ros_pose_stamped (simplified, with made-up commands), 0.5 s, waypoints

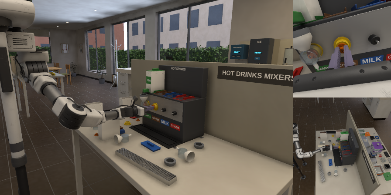R 851 -151 910, 100 0 -1, 0 -100 0, 11. Base. Camera 91 -1110 1246, 59 78 -21, 80 -60 0
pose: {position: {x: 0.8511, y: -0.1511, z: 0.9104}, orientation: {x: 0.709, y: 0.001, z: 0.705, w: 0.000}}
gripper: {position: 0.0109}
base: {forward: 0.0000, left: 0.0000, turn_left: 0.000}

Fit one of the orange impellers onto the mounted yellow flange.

pose: {position: {x: 0.8644, y: -0.1514, z: 0.9104}, orientation: {x: 0.709, y: 0.001, z: 0.705, w: 0.000}}
gripper: {position: 0.0003}
base: {forward: 0.0000, left: -0.0001, turn_left: 0.000}
